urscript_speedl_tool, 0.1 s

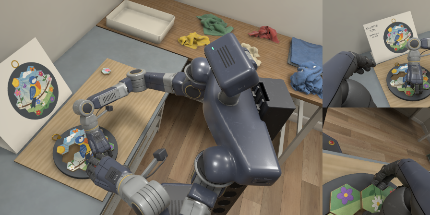R -112 1082 692, 1 100 1, 62 0 -78, 44, tips 15 14 124, 23 73 126, 7 73 125, -10 42 57, -22 41 52. L -39 738 428, 1 87 50, 89 21 -39, 96, tips 15 12 123, 21 -106 124, 4 -106 125, -13 -107 122, -28 -104 102. Base. Camera 1122, 10 73 67, 99 -13 0

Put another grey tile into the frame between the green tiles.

speedl(in_tool([0.000, 0.000, 0.000, 0.00, 0.00, 0.00]), a=5) # right
rq_move(177) # right
set_thumb([0.000, -0.049, 0.010]) # right
set_index([0.001, 0.015, 0.008]) # right
set_middle([0.000, 0.000, 0.000]) # right
set_ring([0.000, 0.000, 0.000]) # right
set_little([0.000, 0.000, 0.000]) # right
speedl(in_tool([0.000, 0.000, 0.000, 0.00, 0.00, 0.00]), a=5) # left
rq_move(0) # left
set_thumb([0.000, 0.000, 0.000]) # left
set_index([0.000, 0.000, 0.000]) # left
set_middle([0.000, 0.000, 0.000]) # left
set_ring([0.000, 0.000, 0.000]) # left
set_little([0.000, 0.000, 0.000]) # left
set_base([0.000, 0.000, 0.00])
